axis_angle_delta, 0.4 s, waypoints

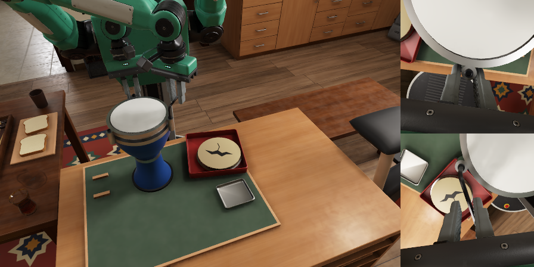R 493 71 320, -1 0 -100, -65 -76 0, 17. L 385 -50 270, 34 3 -94, 7 -100 0, 17. Base. Camera 1113 7 753, -72 14 -68, 23 97 -4

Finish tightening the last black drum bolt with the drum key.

right position: 0.6 -0.5 -0.1; rotation: -0.46 -0.52 -0.72 0.1
left position: 0.1 0.0 0.0; rotation: -0.47 -0.59 0.66 0.5; gripper: 0.0
base: 0.0 0.0 0.0
